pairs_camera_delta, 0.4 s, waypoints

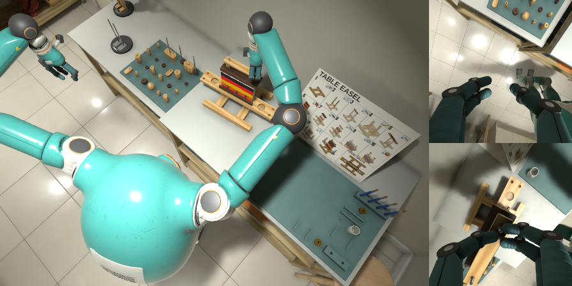R 152 -267 990, 6 38 92, -7 92 -38, 3, tips 0 -12 130, 12 10 131, -12 6 129. L -546 -251 965, 2 36 93, 95 30 -13, 30, tips 0 25 146, 12 -23 147, -12 -23 147. Base. Camera 1102, -2 -36 -93

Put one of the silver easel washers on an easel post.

R: position x=+0 y=+1 z=+3 grip=-3 thumb thumb_x=+0 thumb_y=+3 thumb_z=-2 index index_x=+0 index_y=-5 index_z=-2 middle middle_x=+0 middle_y=+0 middle_z=+0 | L: grip=-1 thumb thumb_x=+0 thumb_y=+1 thumb_z=+0 index index_x=+0 index_y=+0 index_z=+0 middle middle_x=+0 middle_y=+0 middle_z=+0
